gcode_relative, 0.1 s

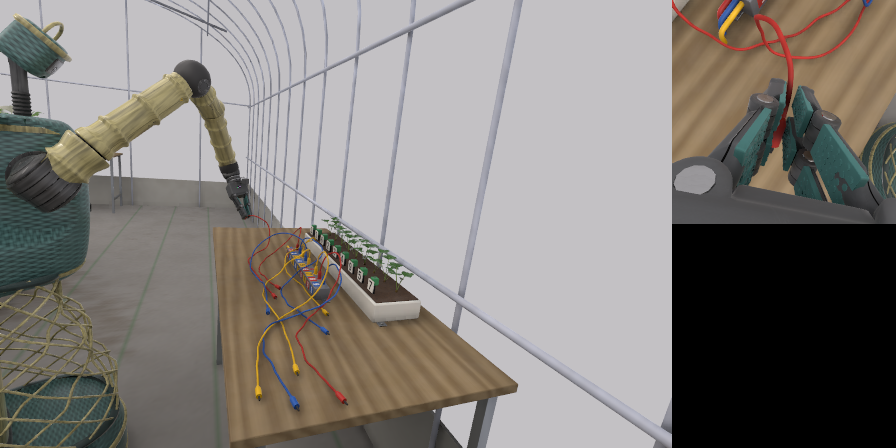R 758 -101 155, 10 -55 -83, -98 9 -18, 10. Base. Camera -39 -1442 498, 70 68 -23, 71 -69 10

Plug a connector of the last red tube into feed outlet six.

G91 G1 X-10.1 Y-21.8 Z2.8 A-2.4 B0.2 C1.3 S0.2
